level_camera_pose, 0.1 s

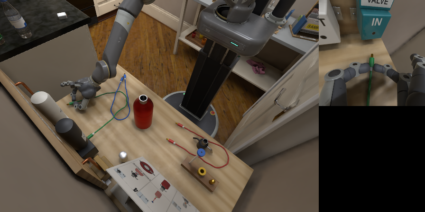R -397 774 495, -69 68 -25, -47 -16 87, 7, tips 0 -17 158, 30 109 168, 0 13 161, -30 112 167. Camera 792, 7 84 54, 100 -8 0
R401694374431568475453484587007t500500500i500500500m500500500r500500500

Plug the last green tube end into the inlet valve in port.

R401693374431568475453484587000t500512493i500499501m500481488r500497502
